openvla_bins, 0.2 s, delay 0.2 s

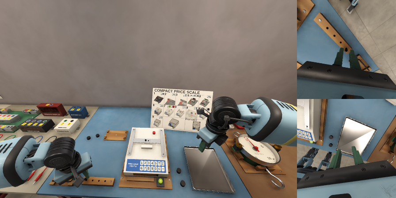R 248 209 441, 0 83 55, 88 -26 40, 33. L -291 351 448, 0 84 54, -82 31 -48, 19. Base. Camera 602, 0 -84 -55

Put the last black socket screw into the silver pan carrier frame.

128 128 128 128 128 128 76 128 134 132 128 128 128 45 128 128 128
